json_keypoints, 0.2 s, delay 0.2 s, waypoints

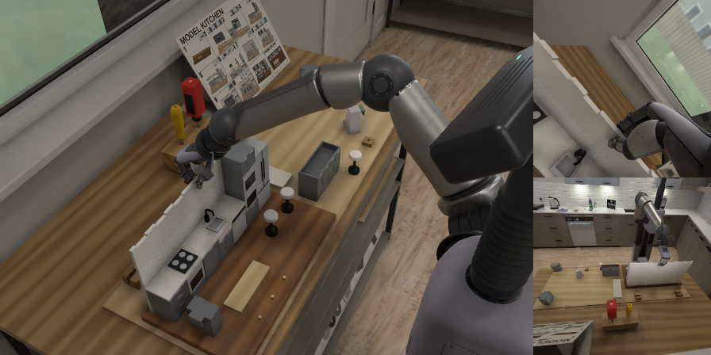R 639 -133 233, -1 0 -100, 100 1 -1, 2, tips 11 29 104, 16 44 105, 2 44 105, -11 44 103. Base. Camera 104 464 993, 37 -62 -69, -88 -48 -4
{"arm": {"points": [639.8, -132.1, 352.8, 627.7, -132.6, 232.9, 650.2, -132.5, 232.7], "thumb": [11.5, 29.1, 104.3], "index": [16.5, 44.1, 104.9], "middle": [2.2, 44.1, 105.0], "ring": [-11.2, 44.1, 102.7]}, "base": [0.0, 0.0, 0.000]}

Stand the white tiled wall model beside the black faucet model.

{"arm": {"points": [639.3, -131.9, 351.7, 624.7, -132.4, 231.8, 652.0, -132.3, 231.6], "thumb": [11.5, 26.0, 104.7], "index": [16.5, 47.5, 105.1], "middle": [2.3, 47.5, 105.2], "ring": [-11.0, 47.4, 103.0]}, "base": [-0.6, 0.0, 0.000]}
